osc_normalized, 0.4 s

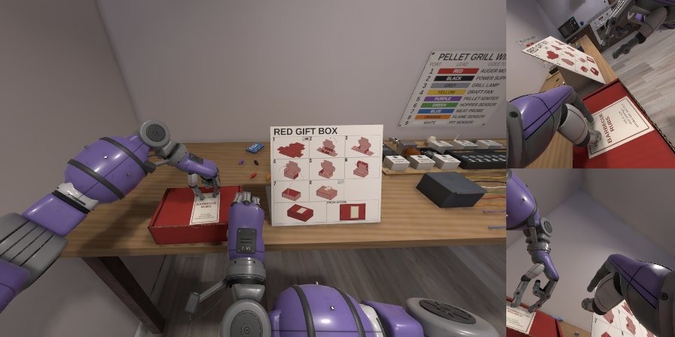R 488 67 162, 92 14 -37, 38 -4 92, 7, tips 15 31 125, 15 62 126, 6 44 74, -10 40 66. L 586 183 92, 0 -2 -100, -29 96 -2, 11, tips 18 -29 125, 15 -65 125, 6 -44 74, -10 -40 66. Base. Head 6 34. Camera 185 8 471, 82 8 -56, 10 -100 0

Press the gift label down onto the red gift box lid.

[-0.001, -0.001, -0.003, 0.000, 0.000, 0.000, 0.86, 0.000, 0.000, 0.000, 0.000, 0.000, 0.000, 0.000, 0.000, 0.000, 0.000, 0.000, 0.000, 0.092, 0.012, -0.004, 0.000, 0.000, 0.000, 0.74, -0.014, 0.005, -0.001, 0.000, 0.000, 0.000, 0.000, 0.000, 0.000, 0.000, 0.000, 0.000, 0.000, 0.000, 0.000, 0.000, 0.000]
